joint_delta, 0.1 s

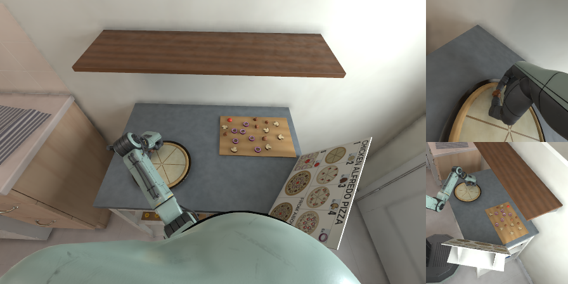R joints -64 21 92 -27 -87 44, 414 509 18, 0 0 -100, 96 27 0, 7, tips 22 36 129, 24 73 131, 8 53 85, -14 49 76. Torso joints 660. Base. Head 26 54. Camera 96 33 772, 53 26 -81, 44 -90 0

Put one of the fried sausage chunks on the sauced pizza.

R501497495501510504499t500501500i500499500m500500500r500500499 B500500500
